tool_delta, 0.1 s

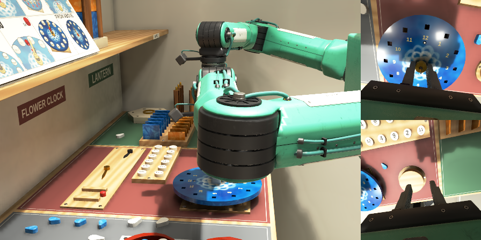R 85 298 1171, 0 100 0, 16 0 99, 40. L 73 381 910, 0 100 0, 20 0 98, 25. Base. Camera 435, -1 26 96, 100 3 0

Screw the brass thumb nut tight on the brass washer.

R500500500500500500500 L501500500500500499515 B500500500
